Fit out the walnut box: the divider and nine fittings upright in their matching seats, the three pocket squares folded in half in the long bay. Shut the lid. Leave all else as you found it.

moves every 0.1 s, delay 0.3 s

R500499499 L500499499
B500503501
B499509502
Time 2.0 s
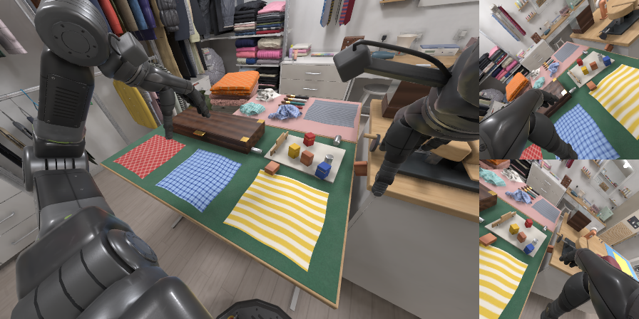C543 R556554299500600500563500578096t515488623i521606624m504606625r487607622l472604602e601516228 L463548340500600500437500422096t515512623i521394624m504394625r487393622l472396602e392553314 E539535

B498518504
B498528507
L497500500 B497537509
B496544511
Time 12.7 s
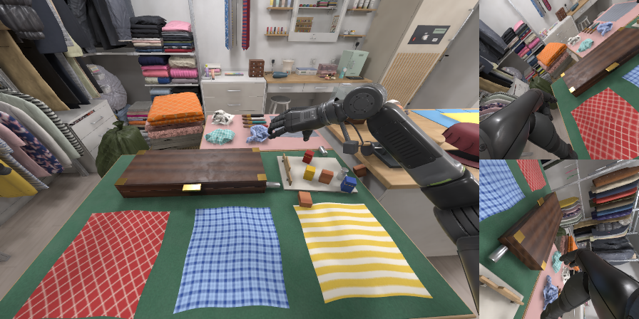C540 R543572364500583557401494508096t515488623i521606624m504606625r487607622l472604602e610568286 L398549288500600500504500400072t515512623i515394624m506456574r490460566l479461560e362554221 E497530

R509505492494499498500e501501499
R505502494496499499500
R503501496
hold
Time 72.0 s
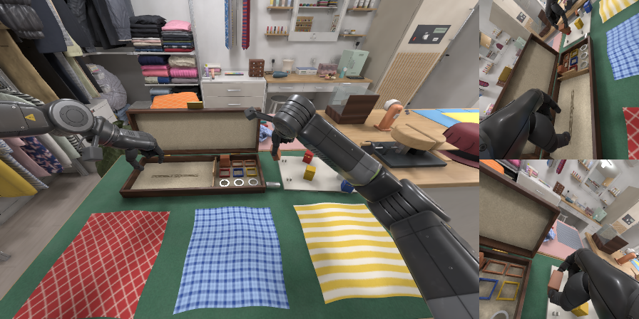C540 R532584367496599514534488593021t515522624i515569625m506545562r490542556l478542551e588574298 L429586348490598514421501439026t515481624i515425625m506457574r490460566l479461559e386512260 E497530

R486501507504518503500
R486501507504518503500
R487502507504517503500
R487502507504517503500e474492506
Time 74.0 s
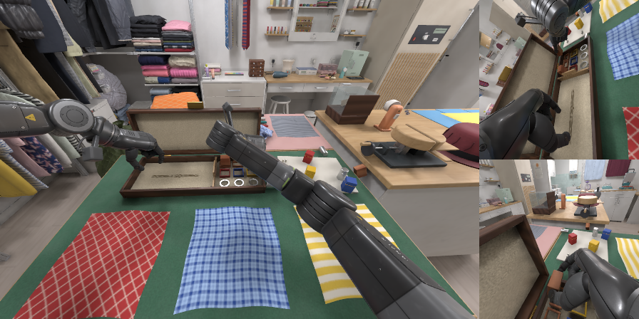C540 R513594380498577564600499505021t515522624i515569625m506545562r490542556l478542551e550580303 L430586348490598514421501439026t515481624i515425625m506457574r490460566l479461559e387512260 E497530

R501506499
hold
hold
hold
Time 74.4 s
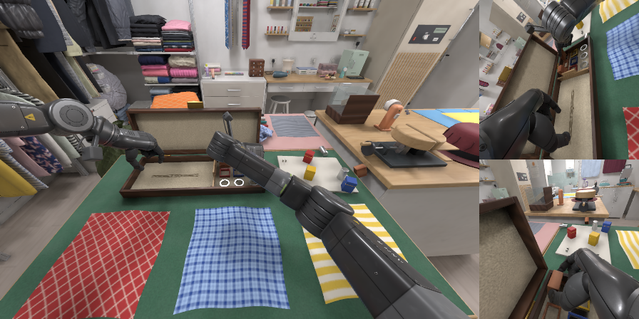C540 R513601379498576565600499504021t515522624i515569625m506545562r490542556l478542551e549583302 L430586348490598514421501439026t515481624i515425625m506457574r490460566l479461559e387512260 E497530

hold
hold
R502498499
hold
R502499499
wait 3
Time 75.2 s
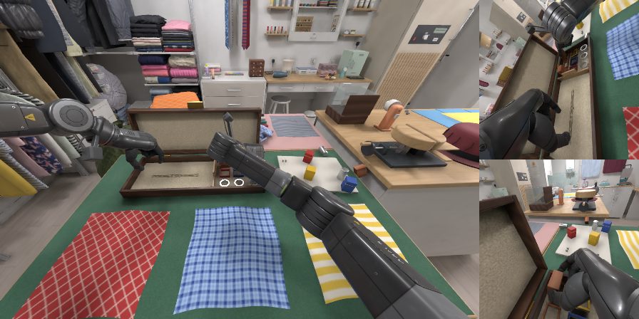C540 R513601380498576565600499504021t515522624i515569625m506545562r490542556l478542551e550584302 L430586348490598514421501439026t515481624i515425625m506457574r490460566l479461559e387512260 E497530

R501498499497500500500
R501498499493500500500
R500498499491501500500
R500498499491501500500
R501498500491500500500
R501498500492500500500e495487503
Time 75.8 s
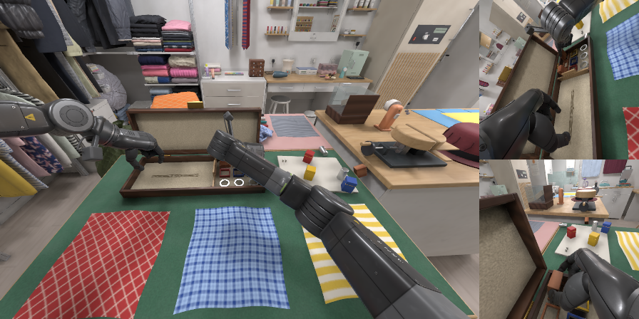C540 R513601379498579561600499504021t515522624i515569625m506545562r490542556l478542551e549583302 L430586348490598514421501439026t515481624i515425625m506457574r490460566l479461559e387512260 E497530

R501498499495500500500t500517496r500501500
hold
hold
hold
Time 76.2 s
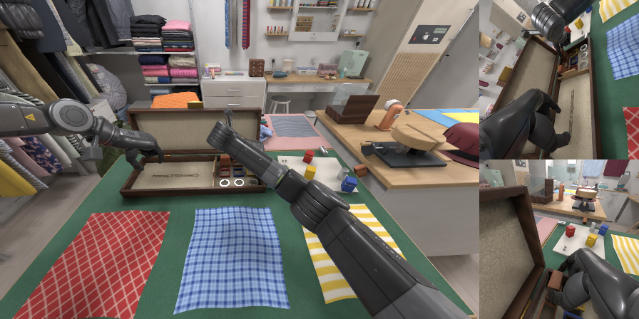C540 R513601379499586551600500503021t515522624i515569625m506545562r490542556l478542551e546578303 L430586348490598514421501439026t515481624i515425625m506457574r490460566l479461559e387512260 E497530

hold
hold
R502500499e501496501
R502503499e502495501
R501504499e501497501
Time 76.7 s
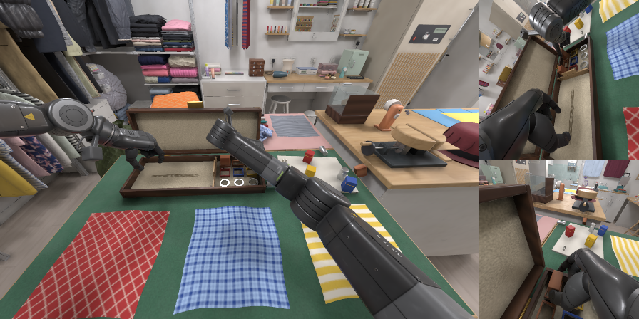C540 R513601379499587549600499503020t514522624i515569625m506545562r490543556l478542551e546577304 L430586348490598514421501439026t515481624i515425625m506457574r490460566l479461559e387512260 E497530

R501505499
R501505499
R502505499
R501503499
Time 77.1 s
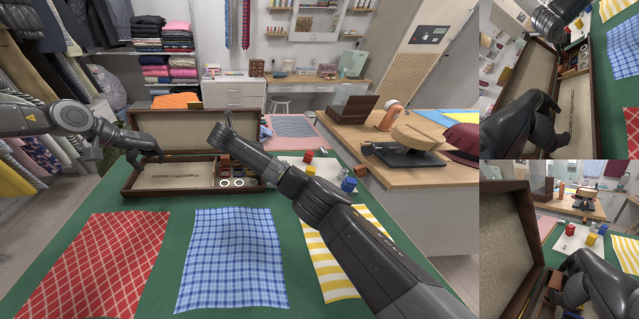C540 R513603379499587549600499503020t514522624i515569625m506545562r490543556l478542551e546576304 L430586348490598514421501439026t515481624i515425625m506457574r490460566l479461559e387512260 E497530

R501501499
hold
hold
hold
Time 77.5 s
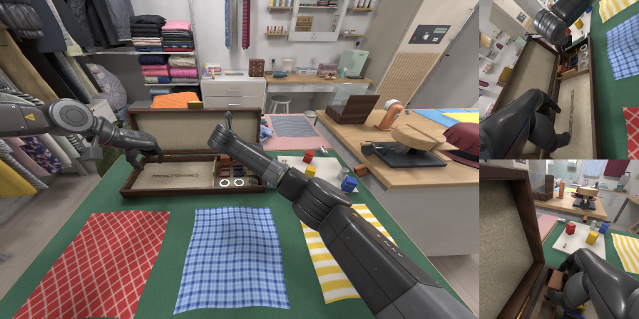C540 R513605379499587549600499503020t514522624i515569625m506545562r490543556l478542551e547577304 L430586348490598514421501439026t515481624i515425625m506457574r490460566l479461559e387512260 E497530

R501499499t501513497i501488497
R501498499t500504499i500496499
Rt500499500i500501500
Rt500499500
Rt500498500i500502500
Rt500498500i500502500
Rt500497500i500503500
Rt500498500i500503500m500499502r500499502l500499501
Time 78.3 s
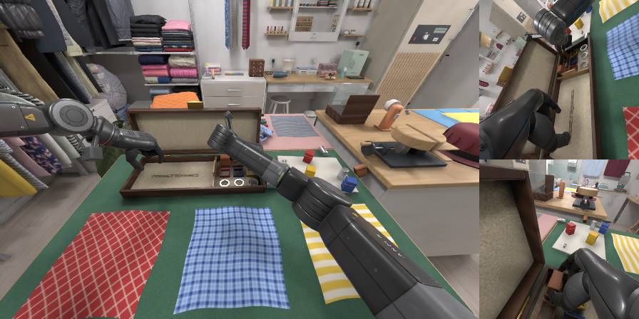C540 R513605379499587549600499503023t514520624i515571625m506545562r490543556l478542551e547577304 L430586348490598514421501439026t515481624i515425625m506457574r490460566l479461559e387512260 E497530

Rm500499507r500497503l500498504
R501496499i500503500r500497503l500499503
R501491499r500498503l500500503
R502483499m500500502l501500502
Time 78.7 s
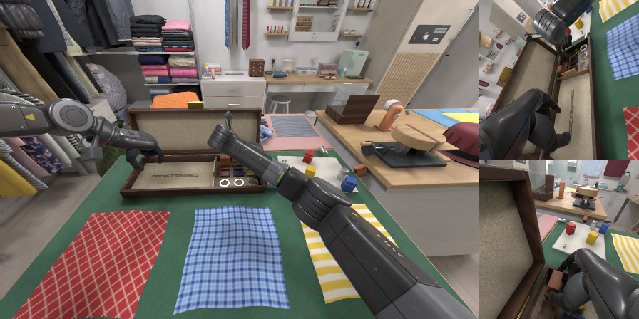C540 R513605379499587549600500503027t514518624i515574625m506545563r490543556l478542551e547577304 L430586348490598514421501439026t515481624i515425625m506457574r490460566l479461559e387512260 E497530

R503476499500499500500m500499503r500500502
R511475500498496499500t501500500m500499504r500500502l500500502
R523482502495492498500r500500502l500500502
R533491503493488497500m500500502r500500502
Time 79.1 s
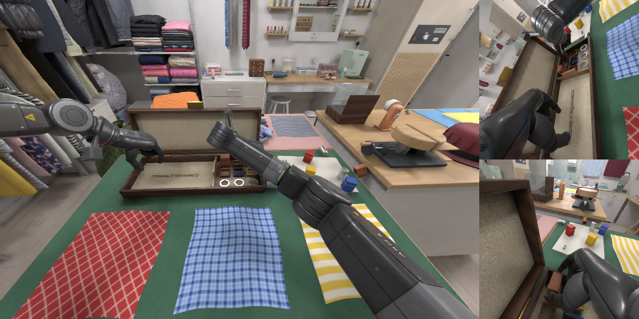C540 R513602379499587549600500503028t514517624i515576625m506544569r490540560l478541555e547576304 L430586348490598514421501439026t515481624i515425625m506457574r490460566l479461559e387512260 E497530

R539495505492485496500r500500502l500500502e540496501
R541497505492484496500r500500502e541495499
R540497505492485496500r500500502
R540498504492485496500r500500502l501499502
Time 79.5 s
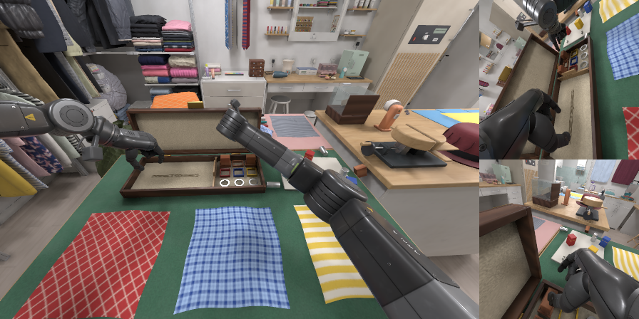C540 R521594380496590544599497514028t515517624i515577625m506543573r490540563l478540557e555573305 L430586348490598514421501439026t515481624i515425625m506457574r490460566l479461559e387512260 E497530

R540498504492484495500l501499501
R541497505492484495500
R541497505491484496500
R540498505491485496500e528491492
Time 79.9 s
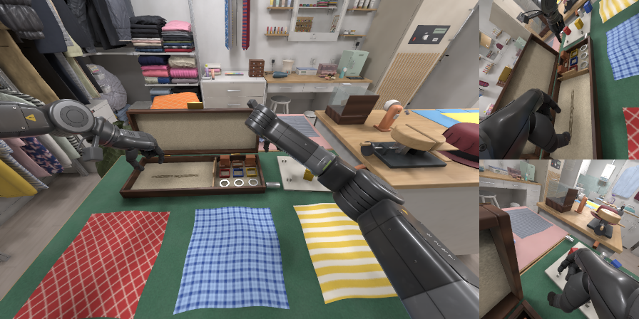C540 R538594382493595531593494536028t515517624i515577625m506543574r490540565l478540559e572572304 L430586348490598514421501439026t515481624i515425625m506457574r490460566l479461559e387512260 E497530

R540498505492485496500
R541497505492485496500
R540497504492484496500
R537501504493485496500
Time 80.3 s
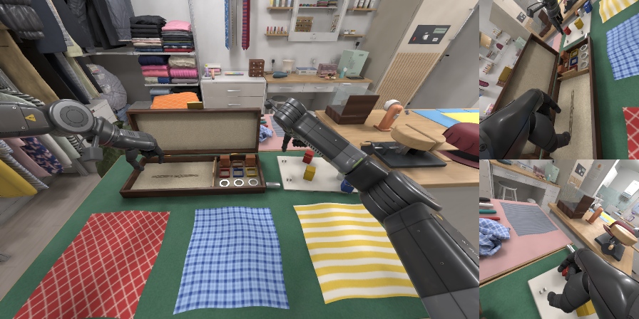C540 R554594384494598517582495558028t515517624i515577625m506543574r490540566l479539559e585569301 L429586348490598514421501439026t515481624i515425625m506457574r490460566l479461559e386512260 E497530

R532506504494488496500
R522514502495492497500
R510521500498496499500
R502523499
